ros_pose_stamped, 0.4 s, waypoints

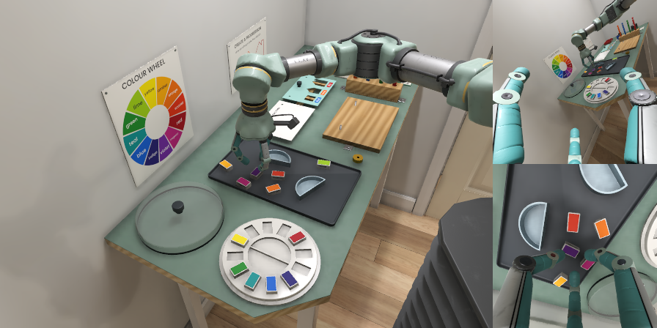R 481 -464 867, 0 0 -100, 58 82 1, 36, tips 0 -26 147, 22 13 147, -23 13 146. L 425 106 1051, 23 -97 -7, -97 -22 -4, 142, tips 0 82 147, 71 -41 147, -71 -41 147. Base. Camera 476 229 1460, 4 -75 -66, -100 0 -6
right_pose: {position: {x: 0.4806, y: -0.4640, z: 0.8675}, orientation: {x: 0.303, y: 0.953, z: 0.003, w: 0.001}}
right_gripper: {position: 0.0361}
right_thumb: {thumb_x: 0.0000, thumb_y: -0.0259, thumb_z: 0.1465}
right_index: {index_x: 0.0224, index_y: 0.0127, index_z: 0.1466}
right_middle: {middle_x: -0.0231, middle_y: 0.0129, middle_z: 0.1463}
left_pose: {position: {x: 0.4247, y: 0.1063, z: 1.0507}, orientation: {x: 0.564, y: -0.466, z: 0.542, w: 0.413}}
left_gripper: {position: 0.1421}
left_thumb: {thumb_x: 0.0000, thumb_y: 0.0820, thumb_z: 0.1466}
left_index: {index_x: 0.0711, index_y: -0.0410, index_z: 0.1465}
left_middle: {middle_x: -0.0711, middle_y: -0.0411, middle_z: 0.1465}
base: {forward: 0.0000, left: 0.0000, turn_left: 0.000}

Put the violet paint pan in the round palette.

right_pose: {position: {x: 0.4790, y: -0.4782, z: 0.8632}, orientation: {x: 0.293, y: 0.956, z: 0.001, w: 0.001}}
right_gripper: {position: 0.0360}
right_thumb: {thumb_x: 0.0000, thumb_y: -0.0257, thumb_z: 0.1461}
right_index: {index_x: 0.0228, index_y: 0.0128, index_z: 0.1467}
right_middle: {middle_x: -0.0233, middle_y: 0.0128, middle_z: 0.1463}
left_pose: {position: {x: 0.4248, y: 0.1064, z: 1.0507}, orientation: {x: 0.565, y: -0.466, z: 0.541, w: 0.413}}
base: {forward: -0.0001, left: 0.0001, turn_left: 0.000}
